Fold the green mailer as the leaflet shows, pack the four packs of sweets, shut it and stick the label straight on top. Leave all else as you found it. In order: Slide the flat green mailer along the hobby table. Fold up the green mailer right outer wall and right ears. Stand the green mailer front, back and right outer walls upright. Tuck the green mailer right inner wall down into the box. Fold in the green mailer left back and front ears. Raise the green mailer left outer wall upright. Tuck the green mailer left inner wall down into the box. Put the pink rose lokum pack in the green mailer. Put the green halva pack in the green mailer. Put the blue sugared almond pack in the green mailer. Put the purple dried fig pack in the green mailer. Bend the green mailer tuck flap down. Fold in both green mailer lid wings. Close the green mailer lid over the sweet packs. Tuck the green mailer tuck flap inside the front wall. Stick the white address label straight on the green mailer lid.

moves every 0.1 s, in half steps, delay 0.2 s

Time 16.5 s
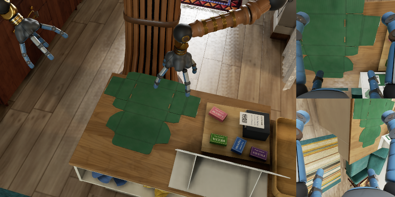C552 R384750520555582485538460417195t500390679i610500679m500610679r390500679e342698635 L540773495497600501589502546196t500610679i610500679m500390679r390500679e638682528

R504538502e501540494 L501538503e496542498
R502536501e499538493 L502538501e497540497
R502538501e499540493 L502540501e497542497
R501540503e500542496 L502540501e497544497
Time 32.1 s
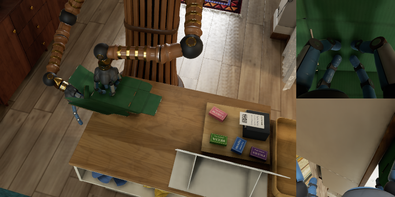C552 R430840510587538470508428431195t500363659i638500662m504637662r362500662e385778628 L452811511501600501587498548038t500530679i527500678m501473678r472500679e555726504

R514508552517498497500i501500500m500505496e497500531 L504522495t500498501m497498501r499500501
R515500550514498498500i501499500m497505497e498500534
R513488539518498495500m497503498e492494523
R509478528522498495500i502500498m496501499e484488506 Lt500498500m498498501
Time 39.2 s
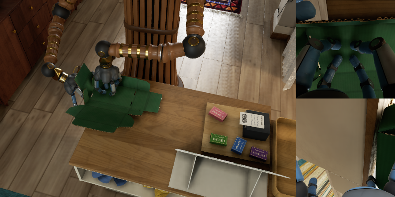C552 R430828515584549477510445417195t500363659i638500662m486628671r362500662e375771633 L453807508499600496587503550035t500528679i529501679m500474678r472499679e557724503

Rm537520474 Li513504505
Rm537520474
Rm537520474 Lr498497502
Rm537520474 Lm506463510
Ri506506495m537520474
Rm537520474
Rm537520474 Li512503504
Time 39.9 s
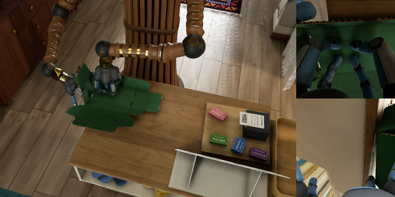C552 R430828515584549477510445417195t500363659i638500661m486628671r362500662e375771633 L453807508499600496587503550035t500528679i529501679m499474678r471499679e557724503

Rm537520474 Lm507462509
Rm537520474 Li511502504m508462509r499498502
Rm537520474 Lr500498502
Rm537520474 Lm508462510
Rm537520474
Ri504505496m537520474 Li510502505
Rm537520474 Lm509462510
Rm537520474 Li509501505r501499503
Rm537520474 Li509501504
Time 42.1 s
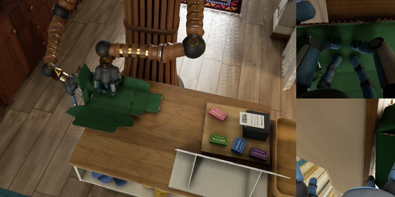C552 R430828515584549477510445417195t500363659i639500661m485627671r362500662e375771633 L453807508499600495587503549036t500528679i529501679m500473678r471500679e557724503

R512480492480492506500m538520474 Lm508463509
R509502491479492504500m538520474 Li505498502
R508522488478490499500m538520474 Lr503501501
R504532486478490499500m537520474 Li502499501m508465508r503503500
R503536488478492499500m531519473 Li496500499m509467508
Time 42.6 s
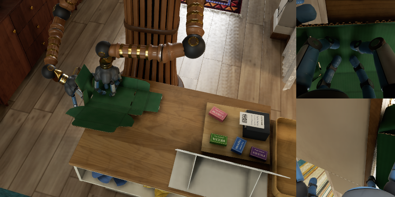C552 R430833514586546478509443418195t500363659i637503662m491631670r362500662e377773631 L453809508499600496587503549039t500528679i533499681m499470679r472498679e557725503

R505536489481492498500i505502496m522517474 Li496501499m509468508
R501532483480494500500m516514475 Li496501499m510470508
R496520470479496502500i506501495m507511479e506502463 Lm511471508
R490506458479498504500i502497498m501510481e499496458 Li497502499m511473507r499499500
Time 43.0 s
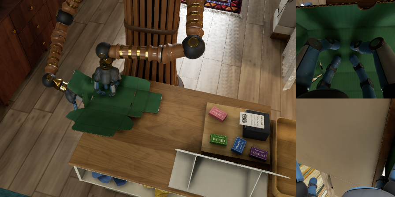C552 R430842512589540479508439421195t500363659i638505662m518640661r362500662e382776623 L453810509498600498587502549041t500528679i530499679m499467680r474501679e557726504

R487494450480500504500i501495500m496510483 Lm510475507r498499500
R489490451484500506500i501495500m494507486 Li499500500m510476507
R489490451487500505500m493504489 Lt500501500i501500500m510478507
R491494461489502504500i499499500m492503490 Lm511479506
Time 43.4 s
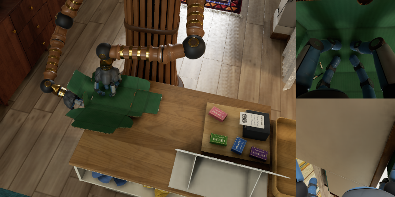C552 R428842502589539476511431428195t500363659i639501661m519648654r362500662e382774614 L453810509498600498587503549042t500527679i527500679m499466681r473500679e557726504

R497498481m488495501 Lm511480506
R500500496497502501500m487491506 Lm511481506
Rm491491506 Lm511482506
R501498503m494494503 Lm511483506
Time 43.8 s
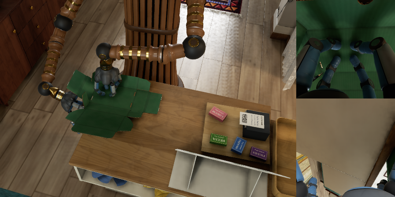C552 R427841496588539474511428432195t500363659i637500662m506644659r362500662e382774610 L453810509498600498587503549041t500528679i528500679m499467681r472500679e557726504

Lm511484506
Lm511485505
Lm511486505
R501498498 Lm511487505
R496490489492498503500 Lm511488505
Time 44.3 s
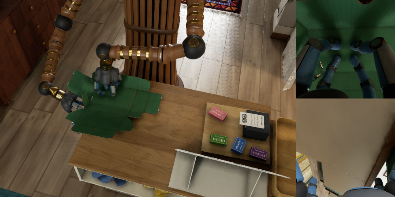C552 R427841496588539473511428432195t500363659i637500662m500638662r362500662e382774610 L453810509498600498587503549041t500528679i528500679m500468681r472500679e557726504

R489480480482496505500
R489474480478496505500e493494492 Lm512489504
R494474484478498505500e495498502 Lm512490504
R497474492478500505500m500500499e502504514 Lt500499501m512491504
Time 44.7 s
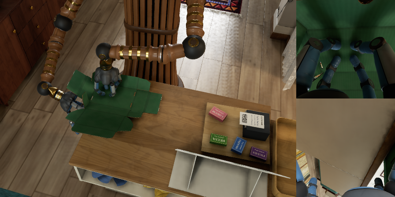C552 R425839493588539472514422438195t500363659i637500662m500638662r362500662e381773609 L452810509498600498587503549041t500528679i528500679m500468681r472500679e557726504

R500474500476500505500e507510523 Lm512492504
R504474511478500505500m500503497e511514534
R508476521480500504500e514516541 Lm511494503
R509482528488500501500m501506496e512514541
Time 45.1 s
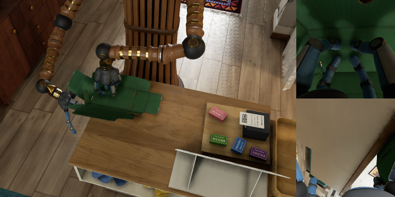C552 R424834492586537466518414453195t500363659i637500662m499634664r362500662e382775615 L453810509498600498587502549040t500528679i528500679m500468681r472500679e557726504

R511490534496500500500m502507495e510510535 Lm511495502
R510496535m504507495 Lt500499500m511496502
R514498533500498500500m505508494
R514498522m506508494 Lm506495502
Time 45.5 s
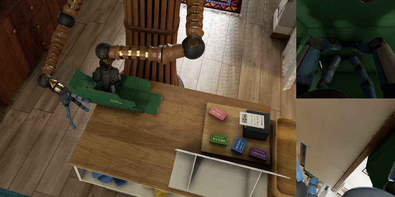C552 R425831498586535463518411457195t500363659i637500662m496635664r362500662e385778624 L452810509499600499587502549039t500528679i528500679m503470680r472500679e556726504

R513500510 Lt500500499m505494502
Rm507507495 Lm505493503
Rm507506495 Lm504493503
R509500504498500505500 Lm503493503r499499500
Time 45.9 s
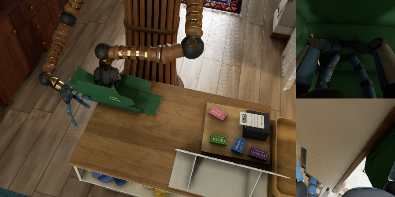C552 R426831501587534464516412456195t500363659i637500662m498638662r362500662e385778625 L452811509500600500587501549035t500527678i528501679m508473679r473501679e556726504

R509506509505502504500 L505524504t500500501i499499501m501492504
R507516514510506502500 L505526504m500492504r499498501
R505522518515508500500m504505496 L505530504t500501501i499498501m499492504r498498501
R506526520518508499500i503502499 L505532504t500501501m498492504
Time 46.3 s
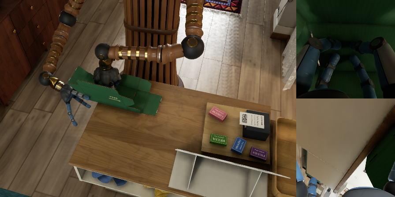C552 R425832502587535464515414452195t500363659i636498663m501639661r362500662e385778626 L452811509499600500587501549035t500527678i528501678m508473678r473501678e556726504

R509526524521506498500e500502515 Lm497492504
R509524528521506498500i503502499m502502498e496500514 Lt500502502m496492504
R508522532521502496500i502502498e495498511 Lm495492504r498498501
R509520535520500496500m500501498e495498506 Lm494492504
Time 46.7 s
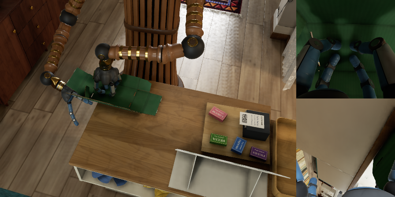C552 R426837506586538465509422438195t500363659i638499662m503641660r362500662e385778629 L452811510499600500588501548035t500526678i528500679m507472679r473500678e556727504

R509516533520500496500i500501499m500501498 Lt500503502m493493504
R508510532518500495500i499499500m500502498 Lt500504502m493493504
R504506520510498498500m499503498 Lm492493504
Rm498502499 Lt500505502m491493504
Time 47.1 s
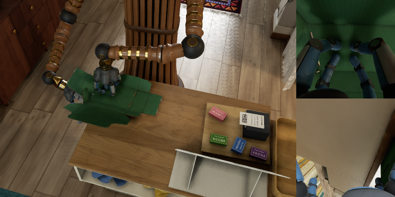C552 R428841514587539470505433426195t500363659i638501661m503637662r362500662e385778632 L452811510499600500588501548034t500526678i527500679m506472679r472500679e556727504

R502500501m498500500 Lm490493503r499498501
Li501499501m489492503
R500498500500500500500 Lt500505502m488492503
R501488498 Lt500506503m488492504
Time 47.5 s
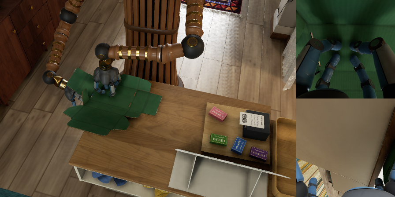C552 R428841516588539472505435424195t500363659i637500662m501639661r362500662e385778632 L452811510499600500588501548034t500526678i527500679m505472679r472500678e556726504

R501476498
R501470498 Li502499502r500498502
R501470498 Lt500506503
R503468497m502505497 Lt500507503m493493503
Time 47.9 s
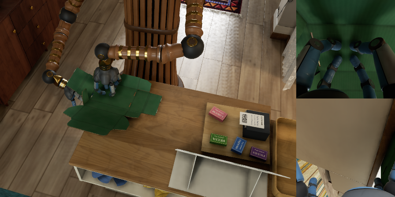C552 R428838515587539472505435424195t500363659i637500662m498635664r362500662e384777633 L452811510500600500588501548035t500526678i527500678m498472679r472501679e556726504

R505464498m504507496e488492503 Lm494493503
R504462500i504505498m505508495 Li503498501m495492503r500497501
R506464501m506508494 Lm496492503
R509464500501500503500i505506497m506507494 Lt500507503r499496501
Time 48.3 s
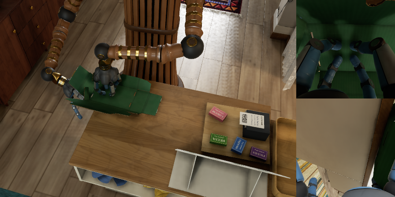C552 R428833515587540472505435424195t500363659i635495663m494635664r362500662e382776634 L452810510500600499588501548035t500527679i527501679m497472679r472501679e556726504

R509468500501500507500i503507498m507506495 Li503498502m497493503
R512472499502498514500i503507498m508504496
R515478496504498520500i502508499 Lt500508503m498493503
R514486498504498515500i500508500m509503497
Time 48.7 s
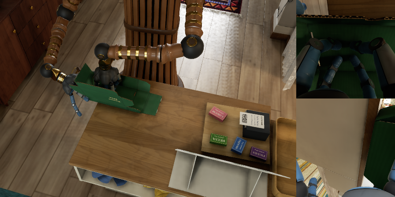C552 R428827515586543472507436423195t500363659i640496661m495640661r362500662e379774636 L452811510500600499588501548035t500527678i527501678m497472679r472501679e556726504

Ri499509501m510504497 Li504497502m499493503
R514496498i498509501m510504496
Ri497508501m510504497 Lm500493503r499495501
Rm510503497 Lt500508504m501493504
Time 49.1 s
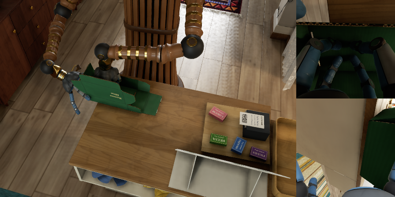C552 R428825515583548473510438422195t500363659i641499660m497639661r362500662e377773637 L452811510500600499588501548036t500527678i527501678m497472679r472501679e556726504

Ri498508501
Ri499508500m510502497 Lt500509504
Rt500502502i497505501m508499499r502500500 Lm502493504r499496502
R512494499t500508507i491502505m503491504r508500504 Li505496503
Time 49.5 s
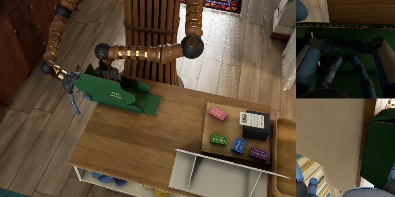C552 R428825515584548473510438422195t500363659i638500661m499639661r362500662e378773636 L452811510500600500587501549035t500527678i527501679m498472679r473499679e556726504

R512492499t500512510i487501508m502487508r513500507 Lm503493504
R510492498t500511509i487502508m502487508r513500508 Li505496502
R509492500t500510508i488503508m504487509r511500507 Lt500509504m503493503r497497501
R509492500t500510507m505489507r511500508 Lm504493503
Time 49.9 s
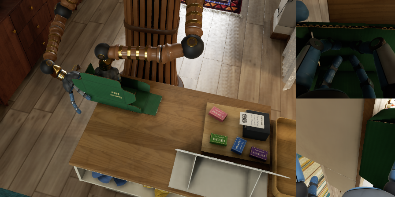C552 R428824515584548473510438422195t500373667i633496664m495632664r372500667e377773637 L452810509500600499587501549036t500527679i527501679m498472679r473499679e556726504

R509494500t500509506m507491506r511500507 Lr497498501
R509494500t500509505i491506505m507491505r511500506
R506492501t500507504i486507509m508486509r506500503 Lt500510504m505493503
Rt500500499i484507510m508484510r504500502 Lr496499502
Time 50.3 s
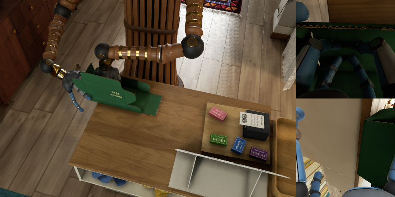C552 R428823515584548473510438422195t500385676i628493667m492628667r385500676e377772637 L452811509500600500587500549036t500527679i528500679m498472679r473499679e556726504

Rt500499499i497507501m508488507
Rm509496502r501500501 Li505496502m506493503
Rt500499500i498508500m509497501
Rt500500501 Lr495500502
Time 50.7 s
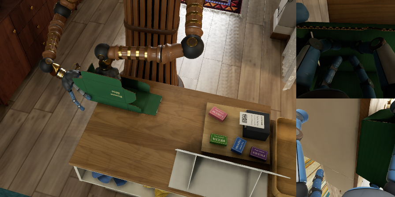C552 R428822515583548473511438422195t500387677i625492669m491625670r390500679e376772637 L452811509500600500587500549036t500527678i528500679m498472679r473499679e556726504

R509498500t500501501i499507501 Lm507493503
Rt500502501
Rt500502501 Li505496503
Lm508493503r494500502
Lr494501502
hold
Rt500501500 Lm508493504
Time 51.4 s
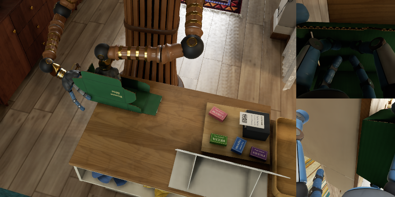C552 R428822515583549473511438422195t500389679i626494668m492626669r390500679e376772637 L452811509500600500587500549036t500527678i528500679m500472679r473499678e556726504

hold
Ri491506504m508490505r508500502 Lr494501503
Rt500510502i478506509m508476510r523500506 Li505495503
Rt500521505i464507513m508462513r539500507 Lt500509504m506493503
Rt500524504i460507512m508457512r540500504
Ri463508510m510461510r528500501
